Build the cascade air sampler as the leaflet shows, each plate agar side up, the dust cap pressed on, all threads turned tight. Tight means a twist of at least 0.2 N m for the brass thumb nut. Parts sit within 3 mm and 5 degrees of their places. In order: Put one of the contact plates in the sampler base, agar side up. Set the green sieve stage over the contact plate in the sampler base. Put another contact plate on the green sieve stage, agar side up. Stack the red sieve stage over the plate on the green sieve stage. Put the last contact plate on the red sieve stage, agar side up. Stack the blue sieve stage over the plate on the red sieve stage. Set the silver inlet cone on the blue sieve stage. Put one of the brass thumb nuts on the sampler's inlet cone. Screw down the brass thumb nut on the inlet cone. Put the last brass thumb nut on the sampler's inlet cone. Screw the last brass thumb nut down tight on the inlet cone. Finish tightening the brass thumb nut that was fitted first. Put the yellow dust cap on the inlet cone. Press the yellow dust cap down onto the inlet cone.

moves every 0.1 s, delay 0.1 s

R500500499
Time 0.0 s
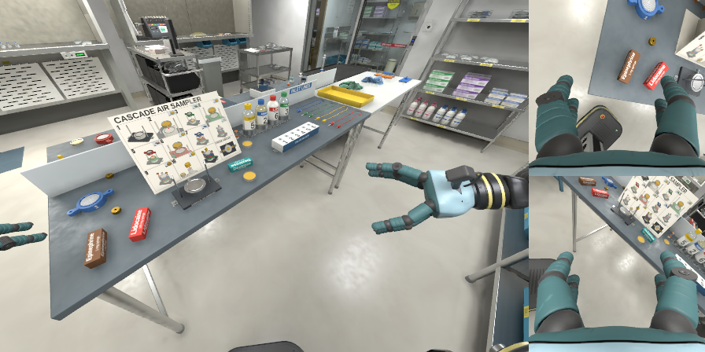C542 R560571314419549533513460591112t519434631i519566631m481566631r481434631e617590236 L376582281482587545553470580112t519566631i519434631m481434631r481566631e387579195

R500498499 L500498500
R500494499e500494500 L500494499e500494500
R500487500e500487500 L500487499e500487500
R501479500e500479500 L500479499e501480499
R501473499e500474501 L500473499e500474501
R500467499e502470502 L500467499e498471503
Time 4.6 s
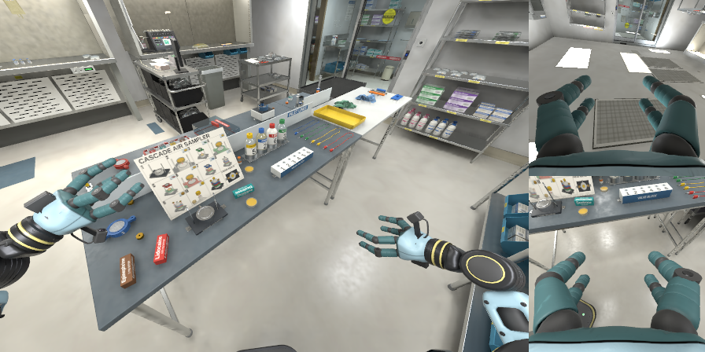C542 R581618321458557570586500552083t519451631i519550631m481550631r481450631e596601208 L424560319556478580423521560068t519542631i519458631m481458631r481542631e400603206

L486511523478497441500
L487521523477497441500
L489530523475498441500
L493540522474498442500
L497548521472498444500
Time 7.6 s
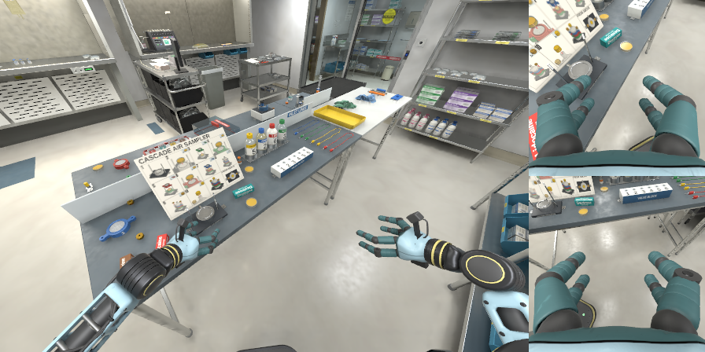C542 R581618321457557570585500552083t519451631i519550631m481550631r481450631e596601208 L449633326526557578595500468068t519542631i519458631m481458631r481542631e398606217

R500500499 B498509501
B496516501
B494523502
B492530502
B490537503
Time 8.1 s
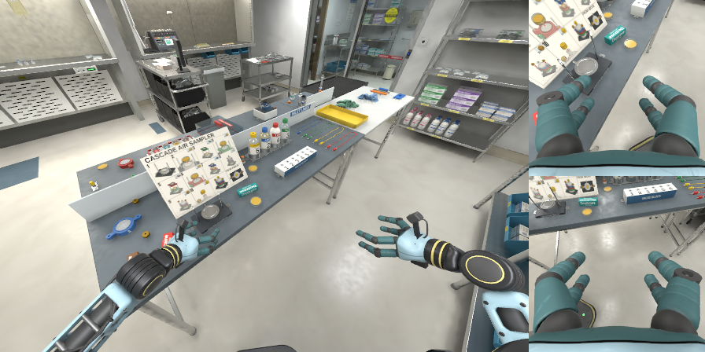C542 R580618321457557570585500552083t519451631i519550631m481550631r481450631e596601208 L449633326526557578595500468068t519542631i519458631m481458631r481542631e399606217

B489542503
B488547503
B486552504
R499499499 B485558504
B484562505
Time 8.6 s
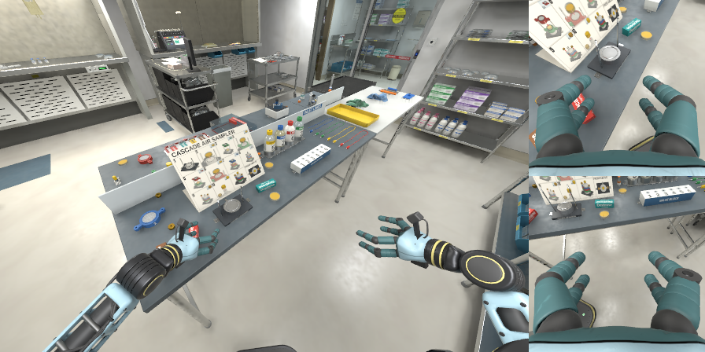C542 R580618321457557570585500552083t519451631i519550631m481550631r481450631e598601208 L449633326526557578595500468068t519542631i519458631m481458631r481542631e400606217

B483565504
L498500498 B482568505
B481571505
B481572506
B481573505
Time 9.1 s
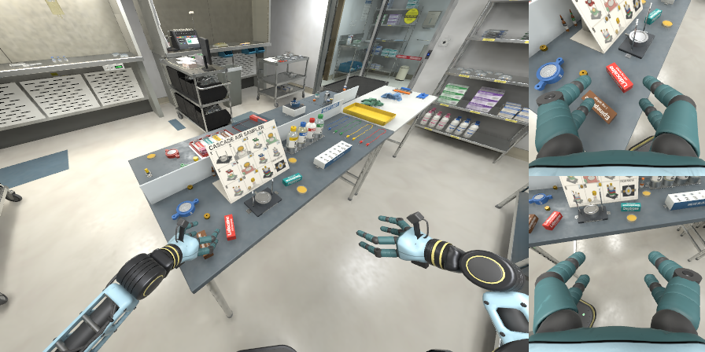C542 R581618321457557570585500552083t519451631i519550631m481550631r481450631e599601209 L449633326526557578595500468068t519542631i519458631m481458631r481542631e402606218

B481574505
B480574505
B480573506
B481572505
B482570505
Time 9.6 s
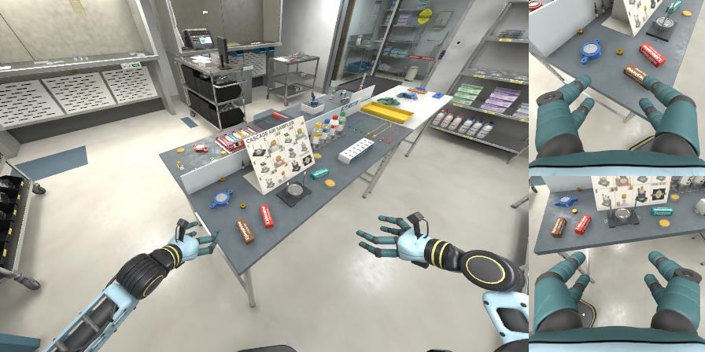C542 R581618321458557570585500552083t519451631i519550631m481550631r481450631e599601209 L449633326527557578595500468068t519542631i519458631m481458631r481542631e402606218

B483567505
B483563505
B484559504
B486555504
B487550504
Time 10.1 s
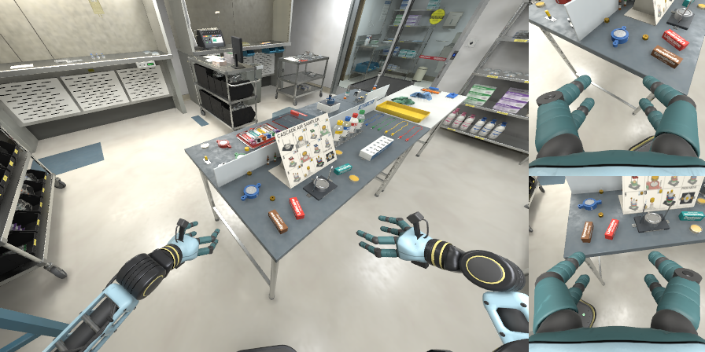C542 R581618321458557570586500552083t519451631i519550631m481550631r481450631e599601209 L450633326527557578595500468068t519542631i519458631m481458631r481542631e402606218

B488545503
B490539503
B492533502
B493526502
B495520501
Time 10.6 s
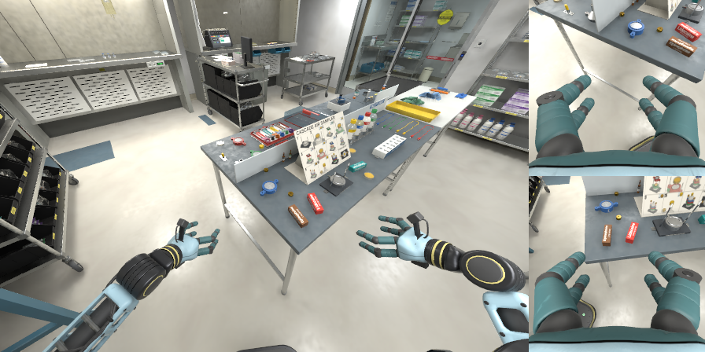C542 R581618321458557570586500552083t519451631i519550631m481550631r481450631e598601209 L450633326527557578595500468068t519542631i519458631m481458631r481542631e401606217

B497513501
B498506501
hold
hold
hold
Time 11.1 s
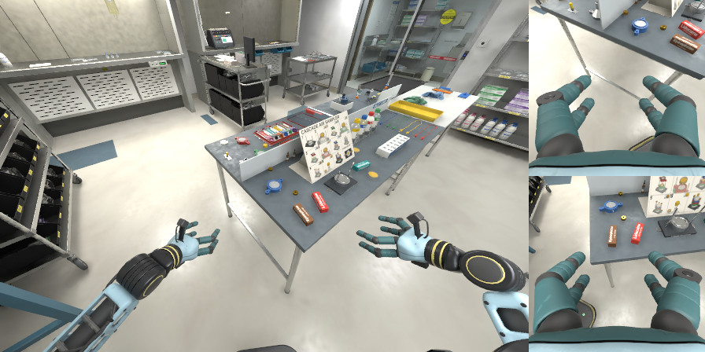C542 R581618321458557570586500552083t519451631i519550631m481550631r481450631e596601208 L449633326527557578595500468068t519542631i519458631m481458631r481542631e399606216

hold
hold
hold
B502501499
B505504498
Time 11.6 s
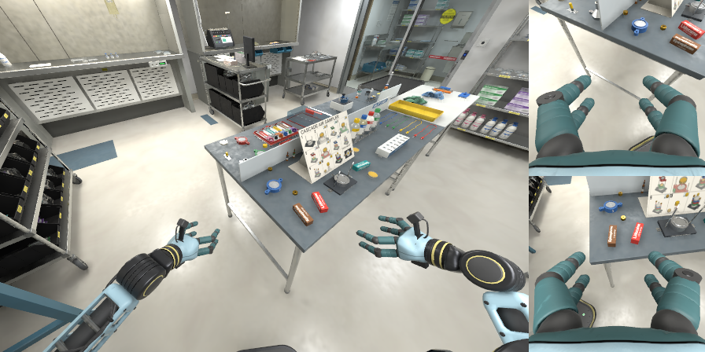C542 R581618321458557570585500552083t519451631i519550631m481550631r481450631e596601208 L449633326527557578595500468068t519542631i519458631m481458631r481542631e399606216

B509508497
B514512496
B519516494
B523519493
B526522491
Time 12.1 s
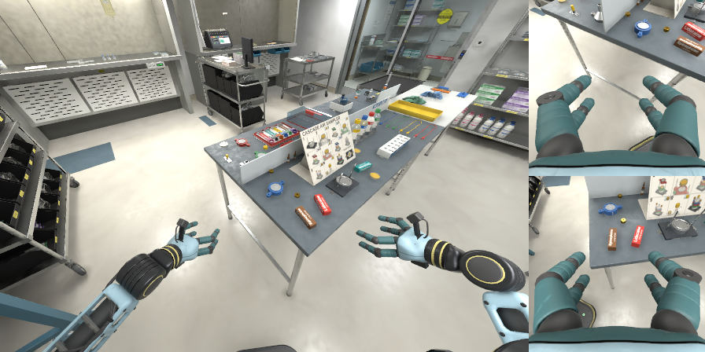C542 R580618321457557570585500552083t519451631i519550631m481550631r481450631e596601208 L449633326526557578595500468068t519542631i519458631m481458631r481542631e399606215

B530525490
B534529488
B538531488
B542534486
B545537485
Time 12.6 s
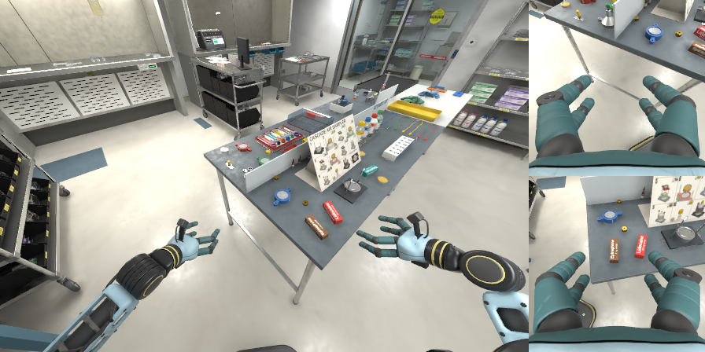C542 R581618321457557570585500552083t519451631i519550631m481550631r481450631e597601207 L449633326526557578595500468068t519542631i519458631m481458631r481542631e400606215

B548540484
B550541484
B553543483
B555545482
B557546481
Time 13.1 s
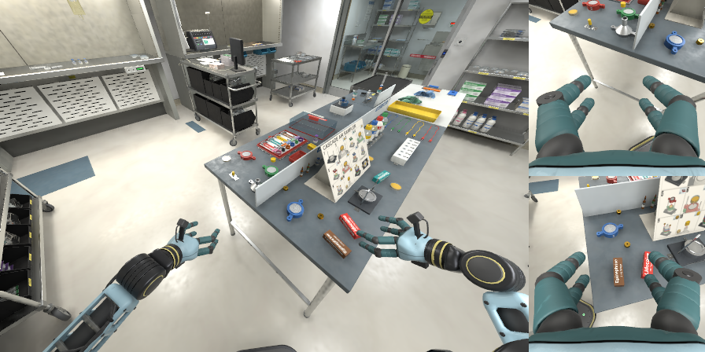C542 R581618321457557570585500552083t519451631i519550631m481550631r481450631e598601206 L449633326526557578595500468068t519542631i519458631m481458631r481542631e401606214

B558547481
B559548481
B560549480
B561550480
B561550480
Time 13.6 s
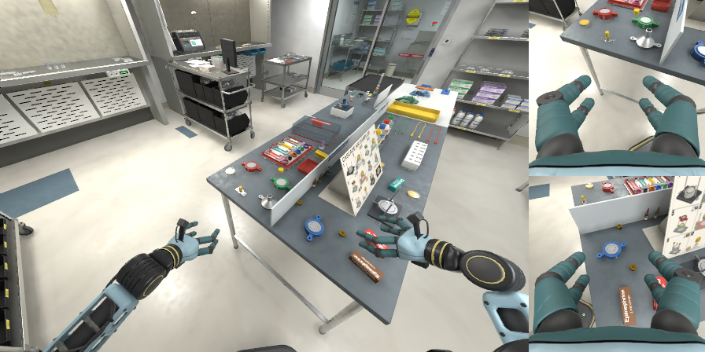C542 R581618321457557570585500552083t519451631i519550631m481550631r481450631e599601206 L449633326526557578595500468068t519542631i519458631m481458631r481542631e401606213

B561550480
B561549480
B560548481
B558547481
B556546481
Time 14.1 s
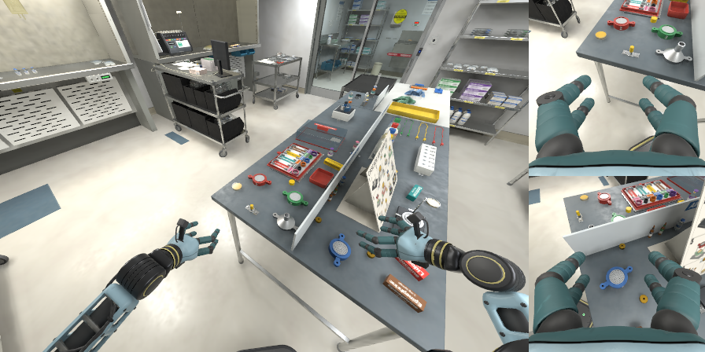C542 R581618321458557570586500552083t519451631i519550631m481550631r481450631e599601206 L449633326527557578595500468068t519542631i519458631m481458631r481542631e402606213

B555545482
B553544483
B551542483
B548539484
B545536485
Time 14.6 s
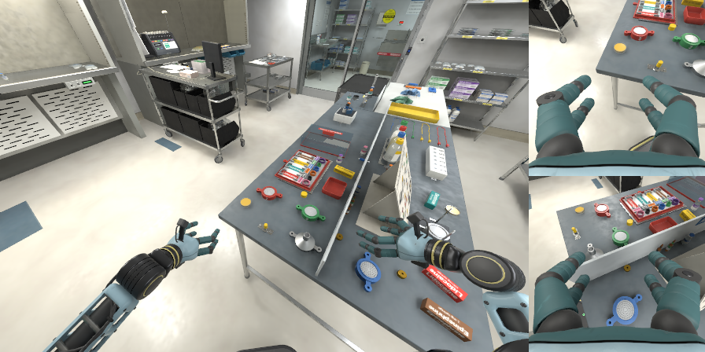C542 R581618321458558570586500552083t519451631i519550631m481550631r481450631e598601206 L449633326527557578595500468068t519542631i519458631m481458631r481542631e401606213

B541534487
B538532488
B534529489
B531526489
B527522491
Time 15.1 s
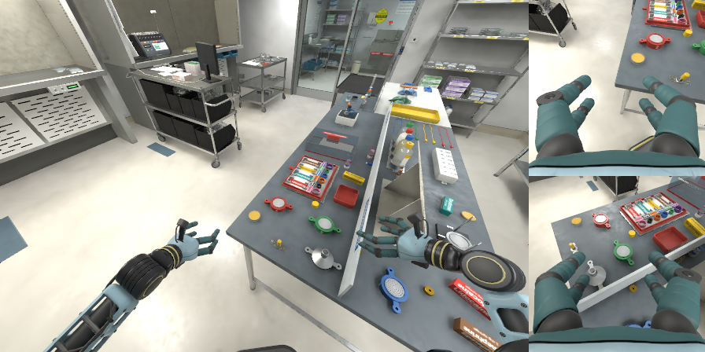C542 R581618321458558570586500552083t519451631i519550631m481550631r481450631e598601206 L450633326527557578595500468068t519542631i519458631m481458631r481542631e400606214

B523519492
B518515494
B514512495
B510508497
B505504498
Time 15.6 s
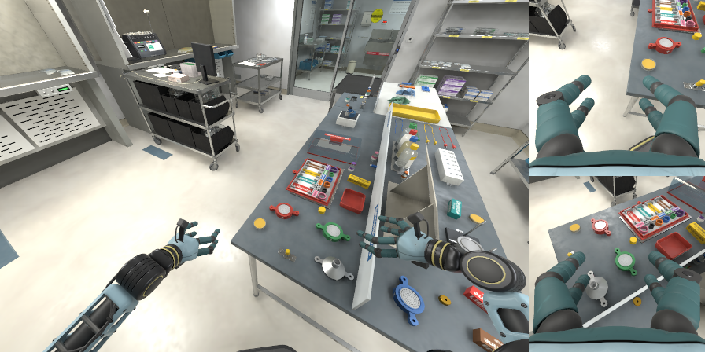C542 R581618321458558570586500552083t519451631i519550631m481550631r481450631e596601207 L449633326527557578595500468068t519542631i519458631m481458631r481542631e399606215

hold
hold
hold
hold
hold
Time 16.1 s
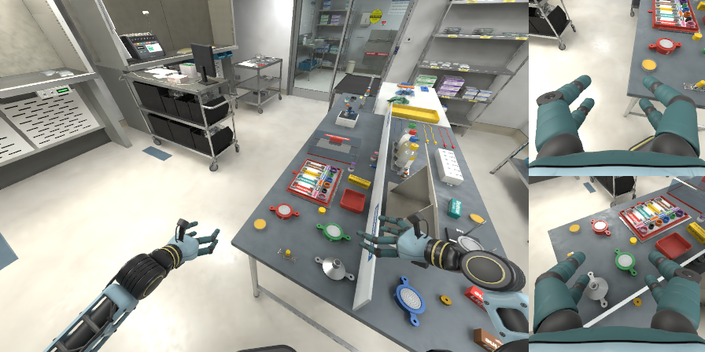C542 R581618321457557570585500552083t519451631i519550631m481550631r481450631e595601208 L449633326526557578595500468068t519542631i519458631m481458631r481542631e398606217

R495499512497498495500 L507504506
R490499526493496490500 L517509512501501500500
R484500545488492483500 L530515520501503499500
R480502558483489478500 L539519527502504499500
R481509559481487475500 L544521530502504499500
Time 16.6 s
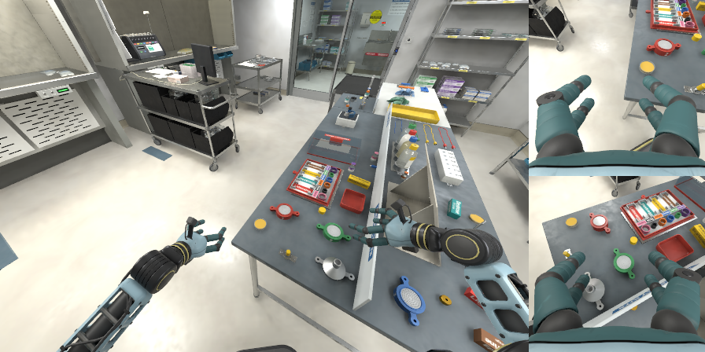C542 R577618330461568562582495557083t519451631i519550631m481550631r481450631e604600219 L455636331528556578594500466068t519542631i519458631m481458631r481542631e403610220

R486517553479486474500 L544522531502504499500
R492528541479486474500e505475593 L545522530502504499500
R496544530476484474500e480499581 L548523532502505499500
R495558519475481474500 L551524532503505499500
R494565511475480477500 L549523532503505499500
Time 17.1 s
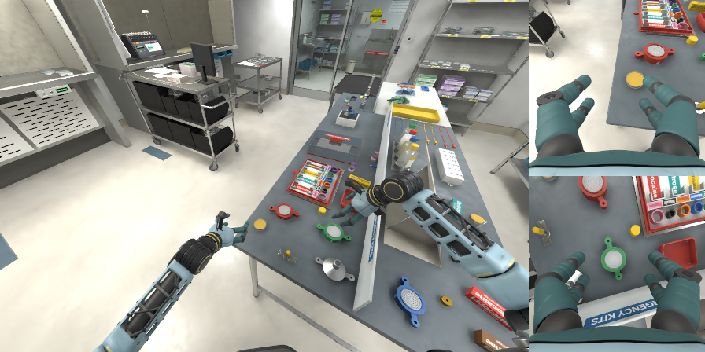C542 R572630348480593531565489575083t519451631i519550631m481550631r481450631e614589259 L474645344533554577592500461068t519542631i519458631m481458631r481542631e417617232

R495561505478482481500 L543520528502504499500e532501534
R496550501482486486500 L533516522501503499500
R497535499487490491500 L523511514501502499500
R497519498
L504502502
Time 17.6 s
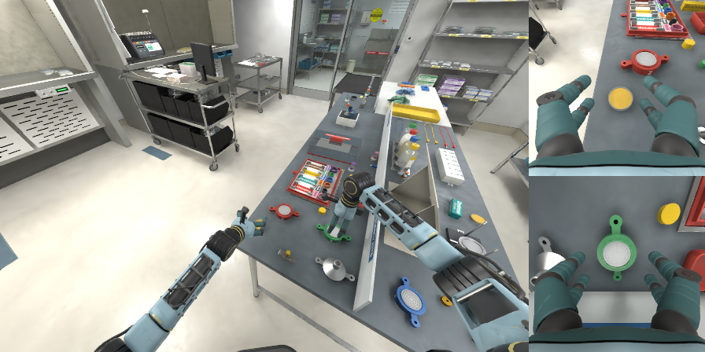C542 R571652349499600501545500589083t519451631i519550631m481550631r481450631e599594276 L489653354537552577590500457068t519542631i519458631m481458631r481542631e430619244

hold
R499500498500500499500
hold
hold
hold
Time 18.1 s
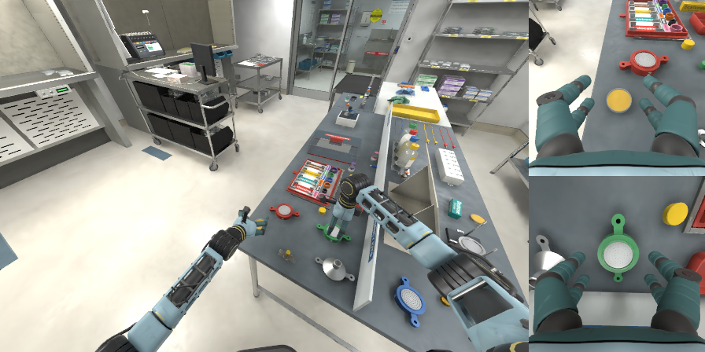C542 R571654350500600500544500590083t519451631i519550631m481550631r481450631e598595278 L490653355537551577590500456068t519542631i519458631m481458631r481542631e431619246

hold
hold
R499499499 L499499498
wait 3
R500510498 L502508502
R501521499 L506518507
R501532499 L509526511500501500500
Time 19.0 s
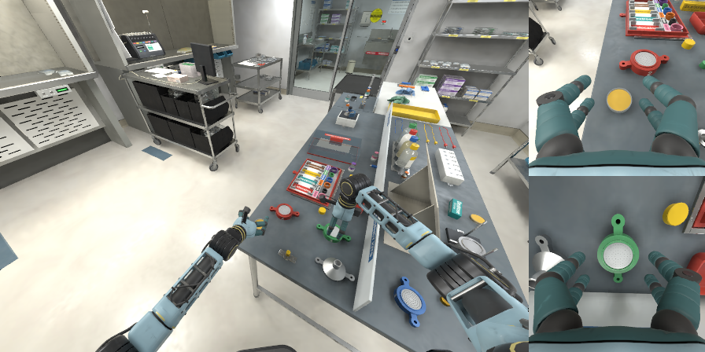C542 R571655350500600500544500590083t519451631i519550631m481550631r481450631e598595278 L490654355537552577590500456068t519542631i519458631m481458631r481542631e432619246

R502534500t500506500i500493500m500493500r500506500 L511529512t500495501i500505500m500505500r500495500
R501530499t500503501i500495501m500495501r500505501 L508525510t500495501i500510500m500510500r500490500
R501522499501500500500t500512500i500481500m500481500r500519500 L505519506t500495500
R499512498t500504500i500495500m500495500r500505500 L502510503t500496500i500505500m500505500r500495500
R499505498i500501500m500501500r500499500 Lt500495500i500503500m500503500r500497500
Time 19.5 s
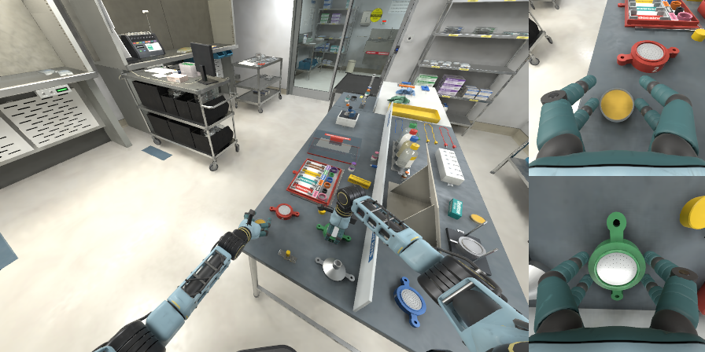C542 R572667350500600500544500590068t519457632i519541632m481542632r481457632e594598277 L494665359538552577590500456055t519537631i519466632m481466632r481534632e437617251

Rt500506499i500488499m500488499r500512499 Lt500498499i500505499m500505499r500495499
Rt500517498i500471495m500470495r500529495 Lt500492498i500515497m500516497r500484497
Rt500526495i500456488m500456488r500542489 Lt500486496i500524493m500526493r500474493
Ri500459489m500459489 Lt500499500i500497500m500501500r500499500
Rt500521497i500465492m500464492r500536492
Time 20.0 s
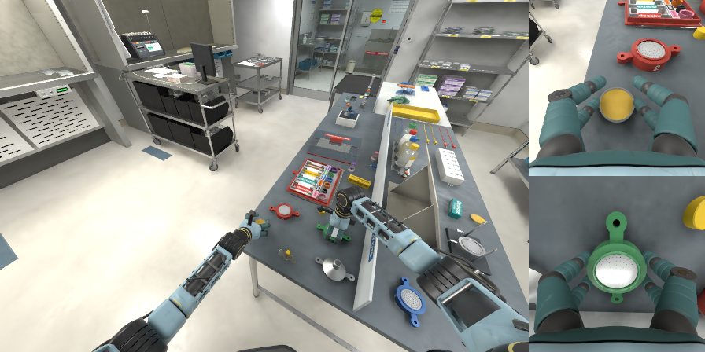C542 R571668350500600500544500590063t519460631i519540631m481540631r481459631e594598277 L494665360538552577590500456027t519525629i519482628m481468631r481532631e438617252

Rt499518498i500470494m500469494r500531494 Lt500508502m500501500r500499500
Rt499515498i500473495m500473495r500527495
Rt499513499i500476496m500476496r500524496
R499493499t499512499i500478497m500478497r500522497 L500494499m500503499r500497499
R499482499 L500483498
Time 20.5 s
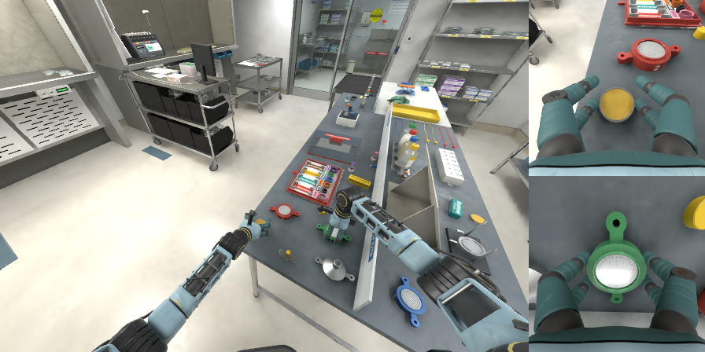C542 R571668350500600500545500590064t519459631i519540631m481540631r481459631e594598277 L494665360538552577590500456048t519532631i519469631m481466631r481534631e438617252

R496467495 L500471489501500501500m500504499r500496499
R490453487m500477497r500523497 L501462474502501503500m500504500r500496500e488507476
R483442478 L502458457504502505500e486510464
R477435471 L504457444505503507500r500495500e486510456
R474432467t500513499i500477496r500524496 L505459439505503508500m500505500e489508453
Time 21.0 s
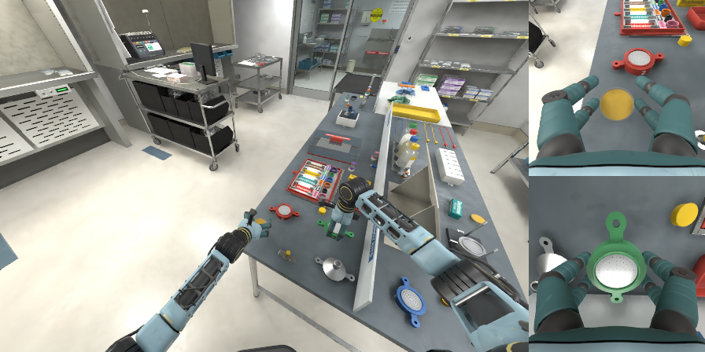C542 R568653345500600501545499590064t519459631i519540631m481540631r481459631e598596275 L495653351537551577589504455048t519532631i519468631m481466631r481534631e435619245

R473431466e513487498 L505462442504503507500e491505457
R474434467e515479504 L504468451504502506500e493502464
R476440470e516471509 L502476462503502504500m500506499
R479450474e516468510 L501484474502501503500r500494499
R484461479e511472510 L500491486
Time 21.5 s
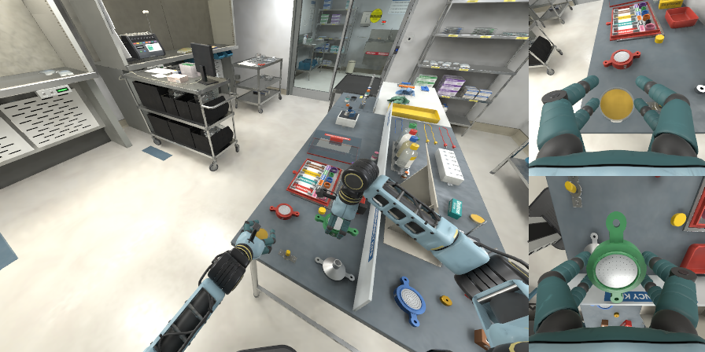C542 R558626333500600501544499590064t519459631i519540631m481540631r481459631e605589275 L497639331535551579586515452048t519532631i519468631m481467631r481533631e431621228

R489473486e507480507
R494485492e503490504 Lm500506499
Re501496502
Lm500507499r500493499
hold
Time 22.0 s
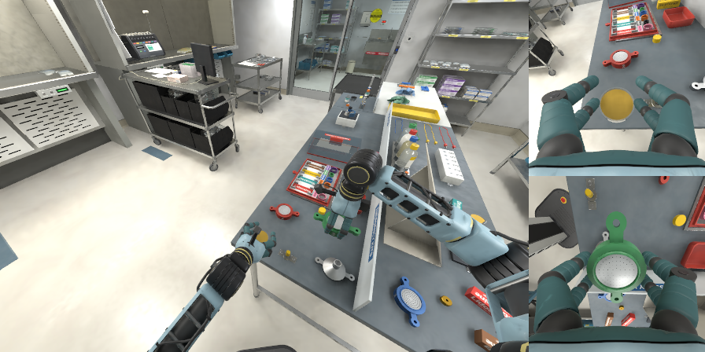C542 R555618329500600500544500590064t519459631i519540631m481540631r481459631e609581277 L497638329535551579586516452048t519532631i519468631m481467631r481533631e431621226

hold
B499499500
Lm500507499r500492499 B496497502
B491494504
Lm500508499 B486490507
B482486509
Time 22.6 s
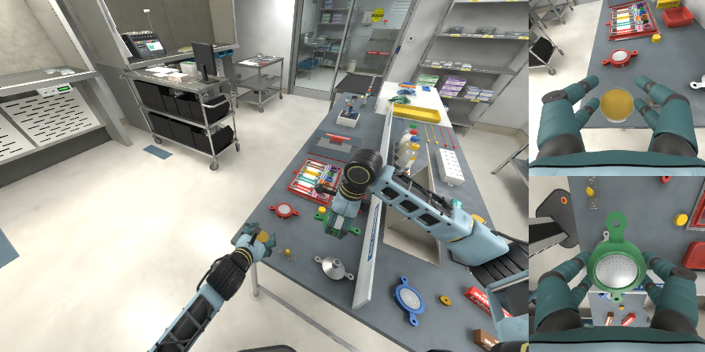C542 R555618328500600500544500590064t519459631i519540631m481540631r481459631e609581277 L497638329535551579586516452048t519532631i519468631m481467631r481533631e431621226

Lr500491499 B477483512
B473480514
B469477516
Lm500509499 B465474518
B461471520
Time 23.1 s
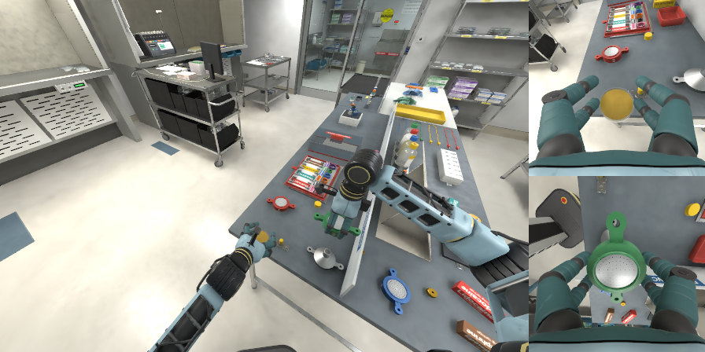C542 R555618328500600500544500590064t519459631i519540631m481540631r481459631e608581278 L497638329535551579586516452048t519532631i519468631m481467631r481533631e430621228

Lr500491499 B457468521
Ri501477497m501477497r501524497 B454465523
Lr500490499 B451463525
Lm500510499 B448461526
Rt499513499i501477496m501477496r501524496 B446459527
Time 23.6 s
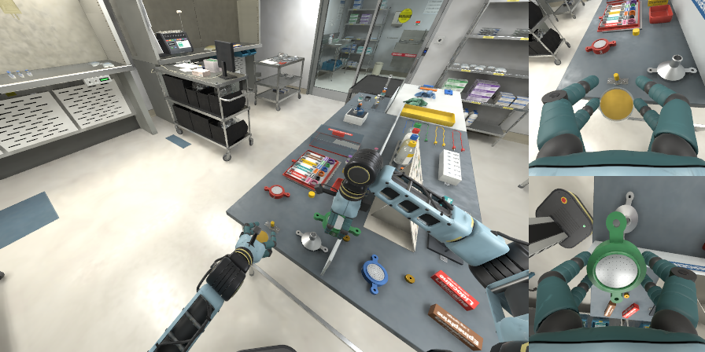C542 R555618328500600500544500590064t519459631i519540631m481540631r481459631e607581279 L497638329535551579586516452048t519532631i519468631m481467631r481533631e429621229

Ri501476496m501476496r501524496 B444457529
Ri501476496m501476496r501524496 B442455530
Ri501477496m501476496r501524496 B440454530
Ri501477496m501477496r501524496 B439453531
Ri501477497m501477497r501523497 Lr500489498 B438453532
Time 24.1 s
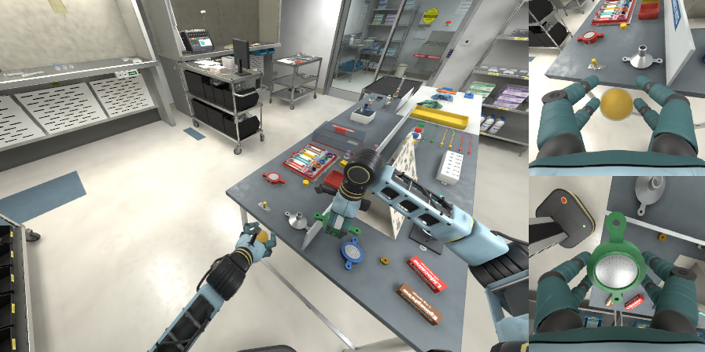C542 R555618329500600500544500590064t519459631i519540631m481540631r481459631e607581279 L497638329535551579586516452048t519532631i519468631m481467631r481533631e428621230

Ri501477497m501477497r501523497 Lm500511498 B438452532
Ri501477497m501477497r501523497 B438452531
Ri501477496m501477496r501524496 B438452531
Ri501477496m501476496r501524496 L500500499 B438453532
Ri501476496m501476496r501524496 B439454531
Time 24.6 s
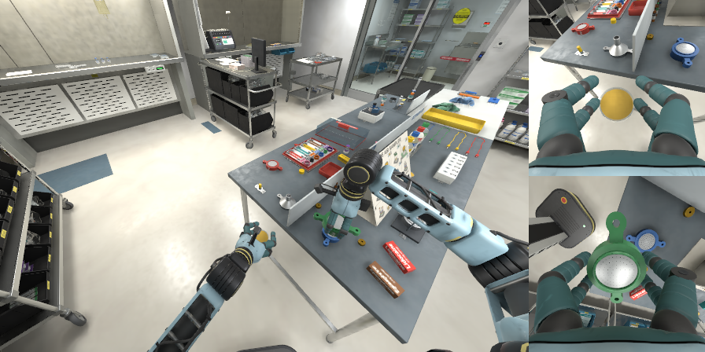C542 R555618329500600500544500590064t519459631i519540631m481540631r481459631e607581279 L497638329535551579586516452048t519532631i519468631m481467631r481533631e428621230

Ri501477496m501476496r501524496 B441455530
Ri501477496m501477496r501524496 B442456529
Ri501477497m501477497r501523497 Lr500488498 B444457529
Ri501477497m501477497r501523497 Lm500512498 B446459527
Ri501477497m501477497r501523497 B449461526
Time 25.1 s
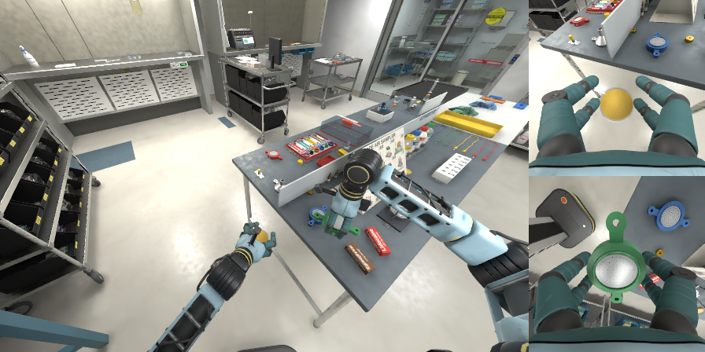C542 R555618329500600500544500590064t519459631i519540631m481540631r481459631e607581279 L497638329535551579586516452048t519532631i519468631m481467631r481533631e428621230

Ri501477496m501477496r501524496 B452464524
Ri501477496m501476496r501524496 B455466523
Ri501477496m501476496r501524496 B459469521
Ri502477496m502476496r502524496 Lm500512497 B462471520
Ri502477496m502477496r502523496 B466475517
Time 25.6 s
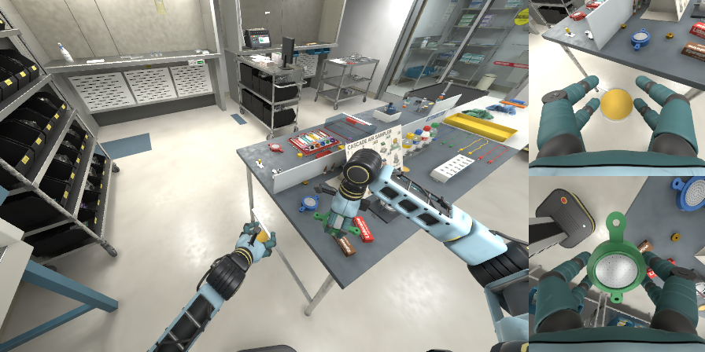C542 R555618329500600500544500590064t519459631i519540631m481540631r481459631e607582279 L497638329535551579586516452048t519532631i519468631m481467631r481533631e429621229

Ri502477497m502477497r502523497 B470478515
Ri502477497m502477497r502523497 Lr500487497 B474481513
Ri502477497m502477497r502523497 Lm500512498 B478484511
Ri502477497m502477497r502523497 B483487509
Ri502477497m502477497r502524497 Lm500513498 B488491506
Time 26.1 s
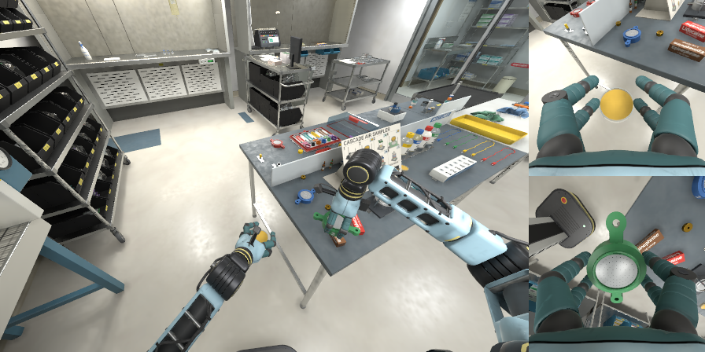C542 R555618329500600500544500590064t519459631i519540631m481540631r481459631e607582279 L497638329535551579586516452048t519532631i519468631m481467631r481533631e429621228

Ri502477496m502477496r502524496 B493494504
Ri502477496m502477496r502524496
Ri502477496m502477496r502524496
Ri502477496m502477496r502524496
Ri502477497m502477497r502523497
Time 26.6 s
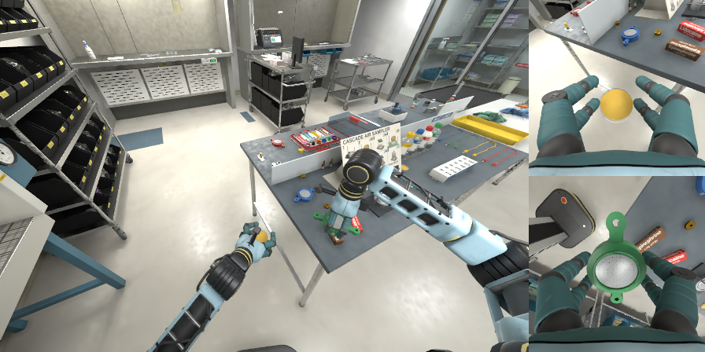C542 R555618329500600500544500590064t519459631i519540631m481540631r481459631e608582278 L497638329535551579586516452048t519532631i519468631m481467631r481532631e430621226

Ri502477497m502477497r502523497 Lm500514498
Rt499513500i502477497m502477497r502523497
Ri502477497m502477497r502523497
Ri502477497m502477497r502523497 Lr500486498
Rt499515499i502475496m502475496r502526496 Lm500514498
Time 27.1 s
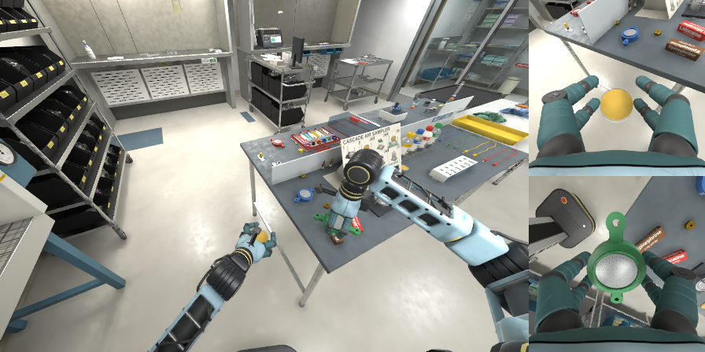C542 R555618329500600500544500590064t519459631i519540631m481540631r481459631e608581277 L497638329535551579586516452048t519532631i519468631m481467631r481533631e431621226

Rt499517498i502472494m502472495r502529495
Rt499518498i502471494m502470494r502530494
Ri502471494m502471494r502530494
Rt500517498i502472494m502471495r502529495
Ri502472494m502472495r502528495
Rt499516498i502473495m502473495r502528495 Lm500515498 B500498501
Ri502474495m502473495r502527495 B499494503
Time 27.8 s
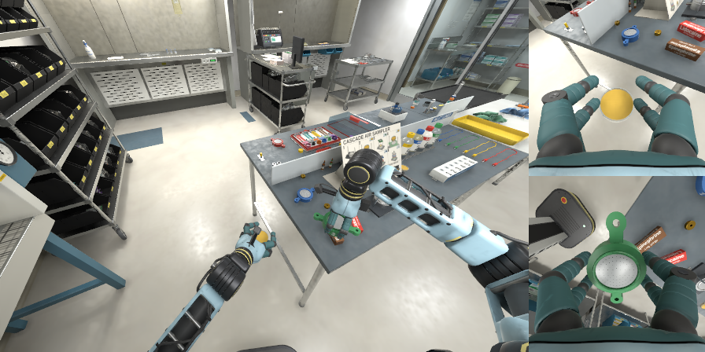C542 R555618329500600500544500590064t519460631i519540631m481540631r481459631e609581277 L497638329535551579586516452048t519532631i519468631m481467631r481533631e431621226

Rt499515499i502474496m502474496r502526496 Lr500485497 B498490505
Ri502475496m502474496r502526496 B497486507
Ri502475496m502475496r502526496 B496483509
Ri502474496m502474496r502526496 B495478511
Ri502474495m502473495r502527495 B494475513
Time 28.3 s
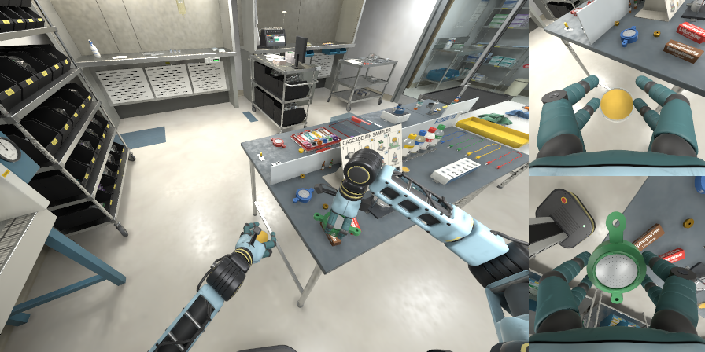C542 R555618329500600500544500590064t519459631i519540631m481540631r481459631e608581277 L497638329535551579586516452048t519532631i519468631m481468632r481533631e430621226

Ri502473495m502473495r502527495 Lm500515497 B494471515
Ri502473495m502473495r502528495 Lr500484497 B493468517
Ri502473495m502473495r502527495 B492464519
Ri502474495m502473495r502527495 B492460521
Ri502474495m502473495r502527495 B491457522
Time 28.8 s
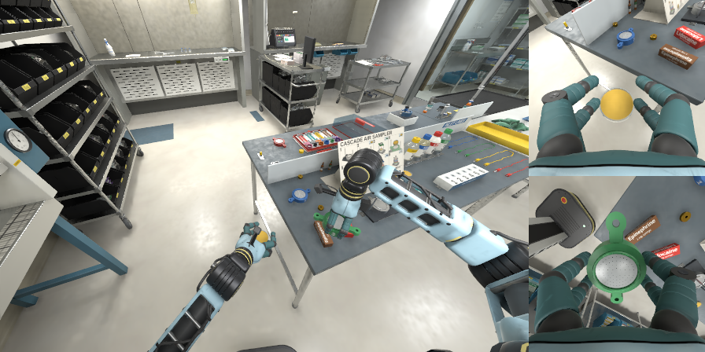C542 R555618329500600500544500590064t519459631i519540631m481540631r481459631e607581277 L497638329535551579586516452048t519532631i519468631m481468631r481533631e429621227

Ri502474495m502473495r502527495 B491454524
Ri502474495m502473495r502527495 B490451525
Ri502474495m502473495r502527495 B490448527
Ri502474495m502473495r502527495 Lm500515496 B489445528
Ri502474495m502473495r502527495 B488443530
